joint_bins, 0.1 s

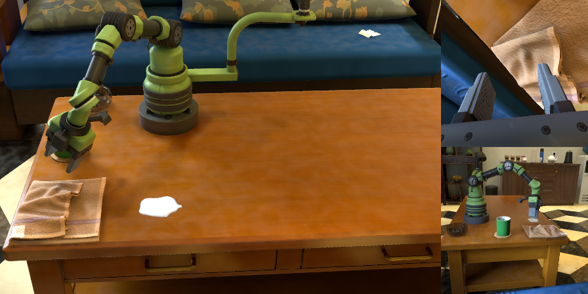R joints 26 61 69 -48 60 10, 345 -247 107, -13 -40 -91, 48 78 -41, 56. Camera 1489 35 866, -84 7 -54, 7 100 1

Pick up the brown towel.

128 131 120 138 127 143 151
